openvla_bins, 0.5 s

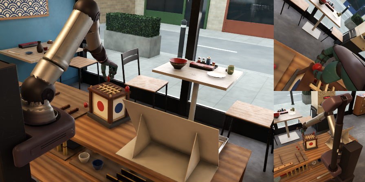R -168 -73 1513, -5 92 39, 61 -28 74, 16, tips 15 33 124, 24 64 125, 6 62 125, -10 42 58, -22 41 53. Base. Camera 1580, 5 -92 -39

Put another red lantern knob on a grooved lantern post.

128 131 130 128 128 128 99 128 118 128 128 136 128 128 138 128 128 126 132 128 128 131 128 128 128
